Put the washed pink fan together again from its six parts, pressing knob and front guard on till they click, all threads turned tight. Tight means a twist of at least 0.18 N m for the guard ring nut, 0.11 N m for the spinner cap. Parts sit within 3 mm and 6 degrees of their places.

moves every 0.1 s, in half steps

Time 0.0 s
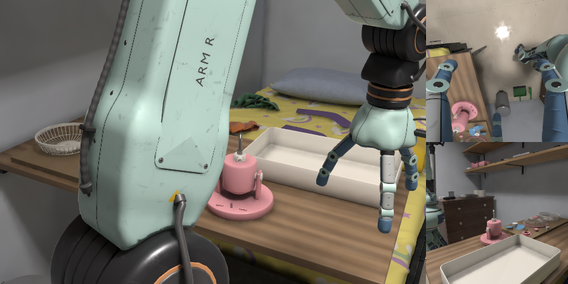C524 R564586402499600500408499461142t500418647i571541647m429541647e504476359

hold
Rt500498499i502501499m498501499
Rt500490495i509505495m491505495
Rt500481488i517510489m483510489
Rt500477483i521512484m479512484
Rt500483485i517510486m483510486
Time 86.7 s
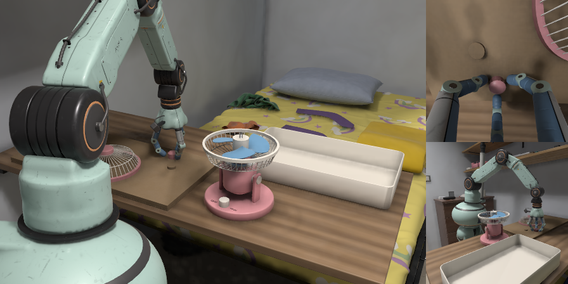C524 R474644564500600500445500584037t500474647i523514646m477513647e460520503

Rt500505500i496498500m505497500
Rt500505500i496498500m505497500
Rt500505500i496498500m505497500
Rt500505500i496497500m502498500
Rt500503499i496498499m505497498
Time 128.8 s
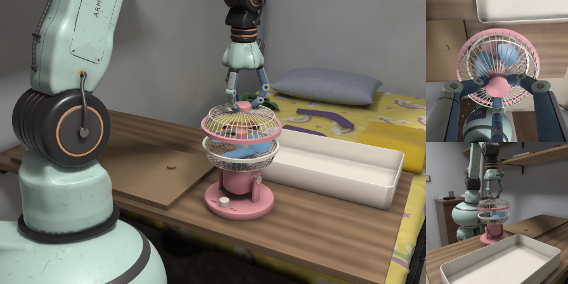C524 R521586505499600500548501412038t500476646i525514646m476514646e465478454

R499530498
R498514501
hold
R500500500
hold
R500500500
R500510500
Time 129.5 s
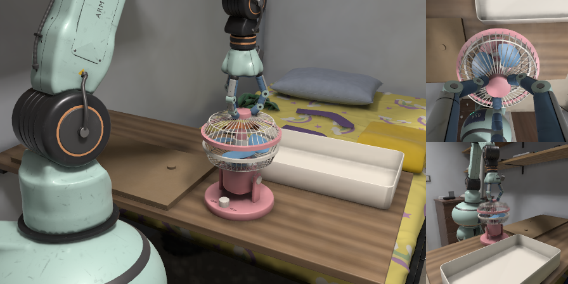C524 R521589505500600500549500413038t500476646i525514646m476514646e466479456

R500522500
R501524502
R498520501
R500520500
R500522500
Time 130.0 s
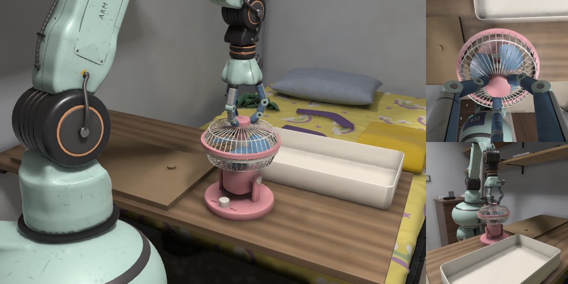C524 R521594506500600500549500413038t500476646i525514646m476514646e469480458

R500524500
R500522500502500499500
R501528502
R501534502
R500534500
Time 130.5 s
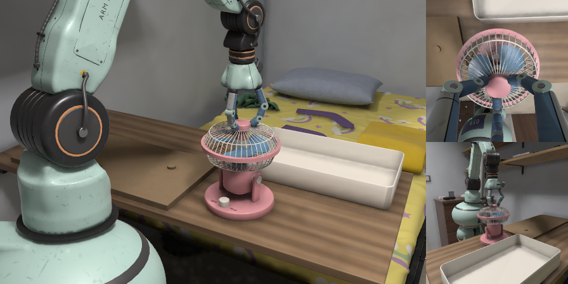C524 R521596506501600500549500413038t500476645i525514645m476514644e469481459

hold
hold
R501526502
R501518502
R500512500
R500504500
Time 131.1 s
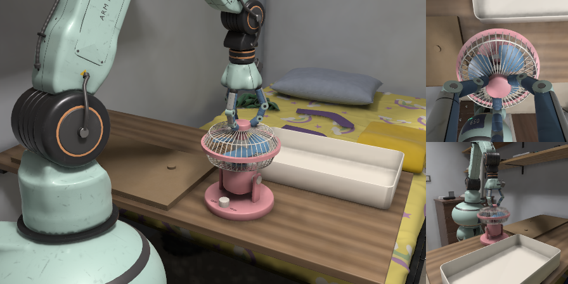C524 R521596506500600500549500413038t500476645i525514645m476514645e469481458

R500498500
R500494500
R502494499
R500494500
R500494500
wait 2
R500496500
R500498500t500514494i483490492m517490492
Rt500505498i494496498m506496498
Rt500499500i501500500m499500500
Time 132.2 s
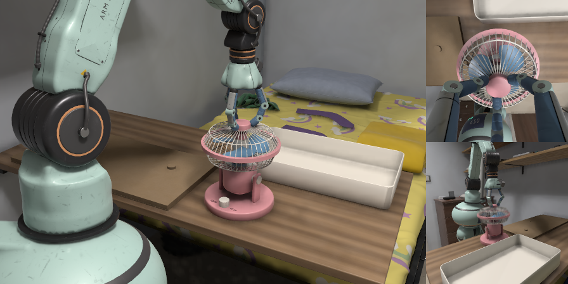C524 R521596506500600500549500413039t500475646i525515646m476514646e469481458

Rt500497500i503501500m497501500
Rt500495500i504502500m496502500
Rt500490500i507504500m494504500
Rt500492500i504502500m495503500
Ri501501501m497502501
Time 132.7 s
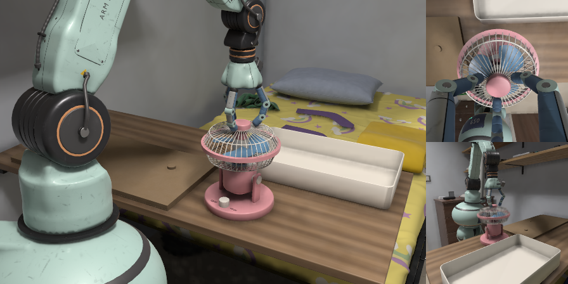C524 R521596506500600500549500413056t500465646i532518646m469518646e469480458

R500498500t500493501i504503501m495503501
R500484500t500492501i506504501m493504501
R496466501m494503500
R484452509i504502500
R469446519
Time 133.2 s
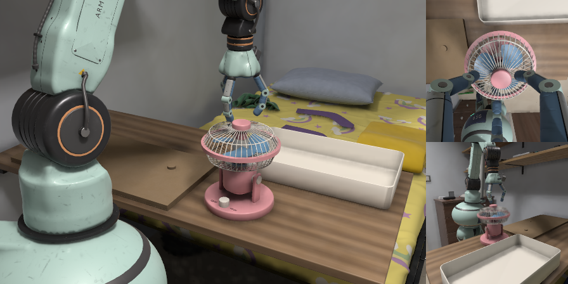C524 R519588507500600501549500413071t500457647i537522647m462522647e466479456

R447456531
R429466541
R419478550
R414488554
R422494547
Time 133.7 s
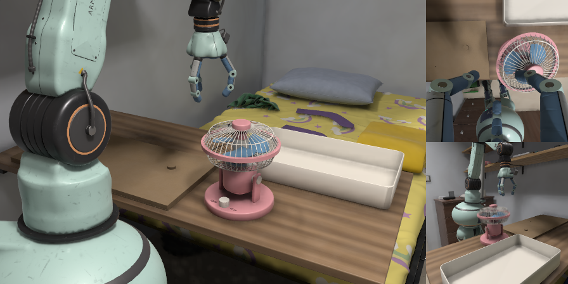C524 R499581519501600500549500413071t500457647i538522647m462522647e457476454

R432496541
R451496529
R469498519
R485500510
hold
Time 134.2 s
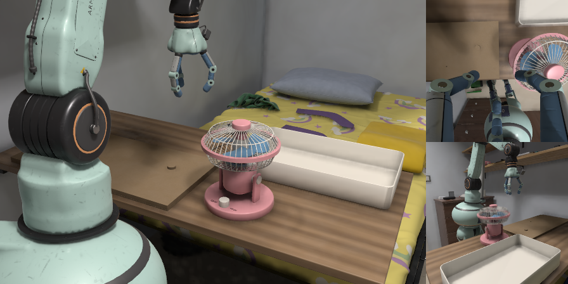C524 R489580525501600500549500413071t500457647i538522647m462522647e454476456

hold
hold
hold
hold
hold
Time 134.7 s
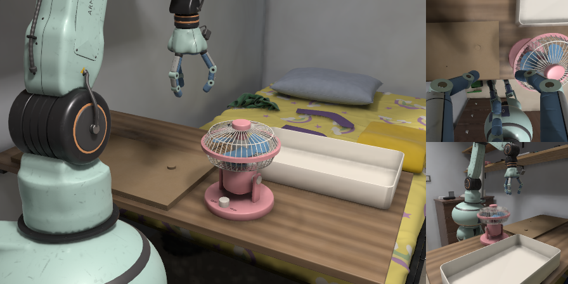C524 R489580525500600500549500413071t500457647i538522647m462522647e454476456

hold
hold
hold
hold
hold
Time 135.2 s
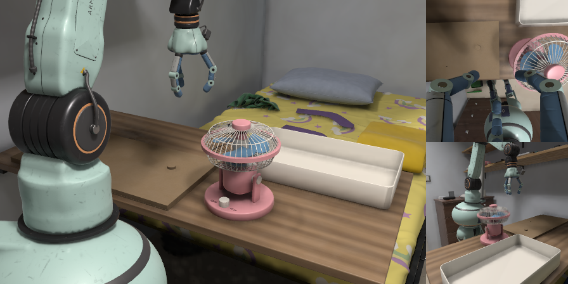C524 R489580525500600500549500413071t500457647i538522647m462522647e454476456

done
